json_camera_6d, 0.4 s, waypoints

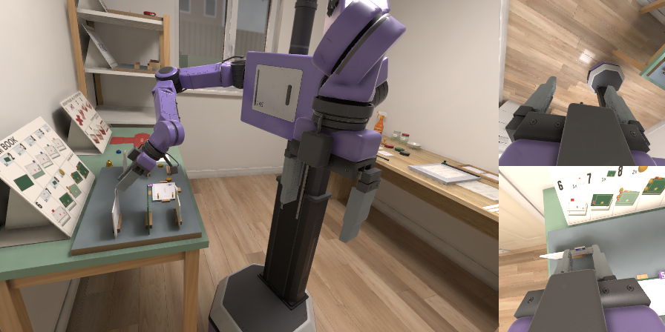R -388 51 780, -70 72 5, -34 -39 85, 40. L 94 62 355, -10 92 38, -62 -36 70, 94. Base. Camera 1294, 10 -92 -38
{"right": {"position": [-0.388, 0.051, 0.780], "rotation": [-0.632, -0.576, -0.519, -0.342, -0.393, 0.854], "gripper": 0.040}, "left": {"position": [0.094, 0.062, 0.355], "rotation": [-0.780, 0.161, -0.604, -0.617, -0.359, 0.701], "gripper": 0.094}, "base": [0.000, 0.000, 0.000]}

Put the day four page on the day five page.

{"right": {"position": [-0.388, 0.054, 0.777], "rotation": [-0.613, -0.594, -0.521, -0.343, -0.394, 0.853], "gripper": 0.040}, "left": {"position": [0.094, 0.062, 0.356], "rotation": [-0.781, 0.160, -0.604, -0.616, -0.360, 0.701], "gripper": 0.094}, "base": [0.000, 0.000, 0.000]}
